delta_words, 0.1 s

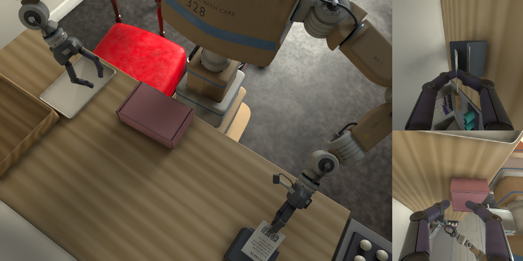R -280 773 497, 49 82 -31, 49 3 87, 30, tips 0 -23 146, 0 23 147. L 276 822 44, -51 50 -70, 30 87 40, 0, tips 0 4 144, 0 -6 146. Base. Camera 945, 6 92 39, 100 -6 0

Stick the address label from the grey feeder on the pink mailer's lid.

R right 0 tipaway 0 open 1t500500500i500500500 L left 4 up 43 away 14 cw 2t500478485i500536473 B500500500
